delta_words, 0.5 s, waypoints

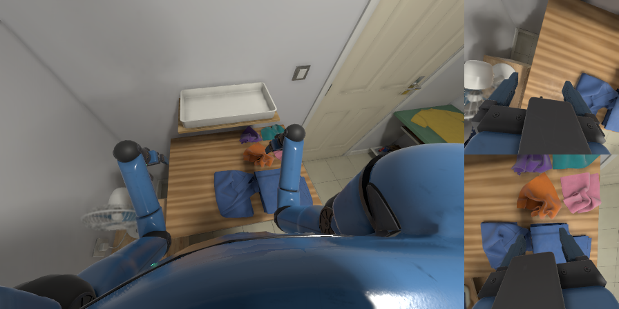R 224 666 468, -8 94 33, 97 0 25, 70. L -357 627 357, -9 94 33, 96 0 26, 92. Base. Camera 1700, 0 84 55, 100 0 0

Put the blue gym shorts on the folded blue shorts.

R left 11 down 7 near 18 tipaway 0 L right 20 down 11 away 5 tipnear 1 tipright 1 B500500500
